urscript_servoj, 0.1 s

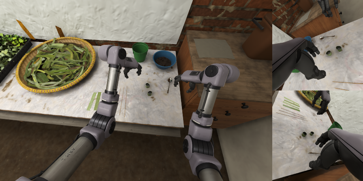R joints 42 0 89 34 -109 -44, 604 -180 164, 0 0 -100, 48 88 -1, 58, tips 15 10 125, 24 83 126, 5 83 125, -11 40 66, -27 38 60. L joints 46 -8 80 24 -100 -42, 641 119 159, 1 -2 -100, -55 83 -2, 57, tips 15 -11 124, 24 -83 125, 5 -83 125, -11 -40 66, -27 -38 59. Torso joints 335. Base. Head 11 60. Camera 225 13 711, 49 10 -87, 20 -98 0
servoj([0.7379, 0.0084, 1.5620, 0.5967, -1.8991, -0.7630]) # right
rq_move(101) # right
set_thumb([0.015, 0.010, 0.125]) # right
set_index([0.024, 0.083, 0.126]) # right
set_middle([0.005, 0.083, 0.125]) # right
set_ring([-0.011, 0.040, 0.066]) # right
set_little([-0.027, 0.038, 0.060]) # right
servoj([0.7991, -0.1357, 1.3985, 0.4261, -1.7450, -0.7355]) # left
rq_move(102) # left
set_thumb([0.015, -0.011, 0.124]) # left
set_index([0.024, -0.083, 0.125]) # left
set_middle([0.005, -0.083, 0.125]) # left
set_ring([-0.011, -0.040, 0.066]) # left
set_little([-0.027, -0.038, 0.059]) # left
set_torso([0.335])
set_base([0.000, 0.000, 0.0000])
set_head([0.1995, 1.0506])

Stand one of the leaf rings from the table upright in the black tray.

servoj([0.7479, 0.0255, 1.5244, 0.6645, -1.9342, -0.8666]) # right
rq_move(100) # right
servoj([0.8281, -0.2173, 1.2404, 0.3302, -1.6125, -0.7499]) # left
set_thumb([0.015, -0.010, 0.124]) # left
set_little([-0.027, -0.038, 0.060]) # left
set_base([0.000, 0.000, 0.0001])
